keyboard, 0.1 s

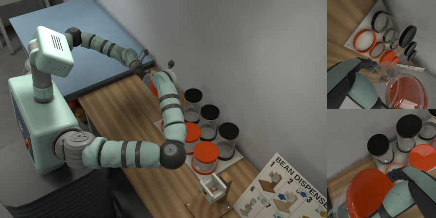R -11 905 955, -47 46 76, 61 79 -10, 81, tips 19 -18 100, 16 95 100, 2 93 104. L -46 933 1019, 48 -44 -76, -31 -89 32, 81, tips 7 9 102, 20 -95 100, 5 -96 102. Base. Camera 1173, 0 74 67, 100 0 0

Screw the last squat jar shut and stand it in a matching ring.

R> d4 r2 s1 k2 l1 L> d5 s2 k2 l1 x4 thumb 1 0 0
